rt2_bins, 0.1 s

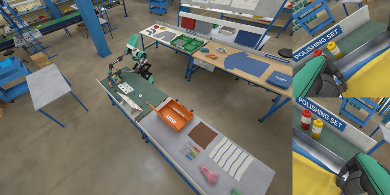R 694 -109 58, 2 18 -98, 100 6 3, 0, tips 16 42 122, 16 57 124, 7 45 62, -10 43 56, -22 41 51. L 690 83 58, 2 -18 -98, -100 9 -4, 0, tips 14 -35 124, 17 -49 124, 6 -45 62, -10 -43 56, -22 -42 51. Base. Camera 1314 1932 1656, -35 -52 -78, -74 67 -12

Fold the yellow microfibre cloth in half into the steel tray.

0 130 128 128 128 128 128 255 128 128 128 128 128 128 128 128 128 128 128 128 128 128 128 130 128 128 128 128 128 255 128 128 128 128 128 128 128 128 128 128 128 128 128 128 128 128 128 128
